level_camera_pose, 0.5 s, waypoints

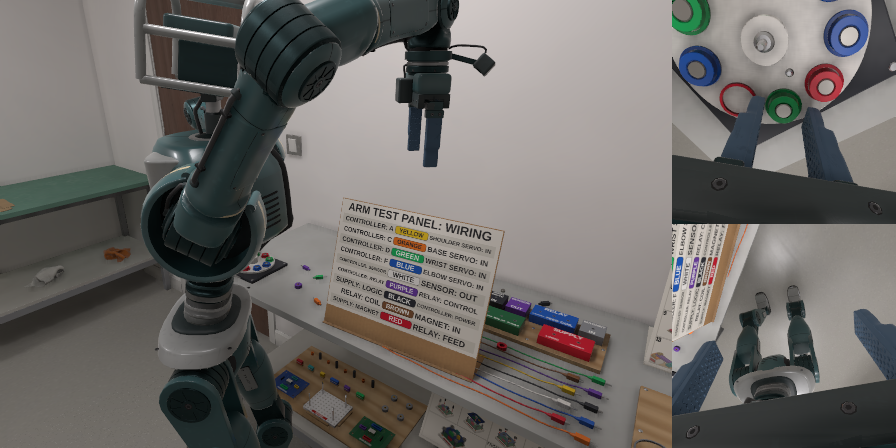R 139 145 683, 0 100 0, 4 0 -100, 110. L -343 655 1303, 1 100 0, 13 0 -99, 33. Base. Camera 701, 0 37 93, 100 0 0
R535536421500600500504500400110 L414664576501600500513500401033 B500500500

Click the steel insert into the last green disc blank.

L414663576501600500512500401000
